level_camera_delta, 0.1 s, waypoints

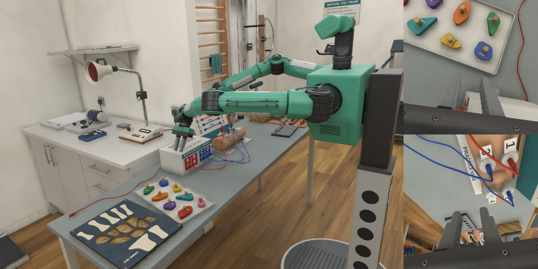R 148 496 1712, 34 86 38, -73 -1 68, 28. L -169 570 1390, -31 86 -40, -79 0 61, 28. Base. Camera 747, -3 34 94, 100 8 0

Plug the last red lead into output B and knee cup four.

R502500502 L502499501500501500500 B511522502
